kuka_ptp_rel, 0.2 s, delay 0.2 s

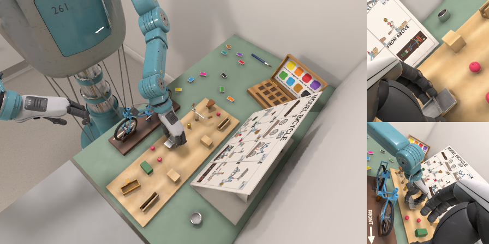R joints 8 50 -3 127 77 -72 -11, 372 -220 233, -2 23 -97, 67 73 16, 44, tips 15 17 125, 24 77 126, 7 76 125. L joints 40 1 -57 64 0 -64 57, 534 6 27, 0 0 -100, -100 0 0, 30, tips 16 -22 124, 24 -68 125, 7 -66 126. Torso joints 404. Base. Camera 797 -277 735, -34 43 -84, 74 67 5

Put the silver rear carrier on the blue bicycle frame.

R: GRIP(44.6)
L: GRIP(12.1)
L: SET_thumb({thumb_x 1.4, thumb_y -7.8, thumb_z -1.8})
L: SET_index({index_x -0.8, index_y -0.3, index_z -1.2})
L: SET_middle({middle_x -0.4, middle_y 1.7, middle_z -1.5})
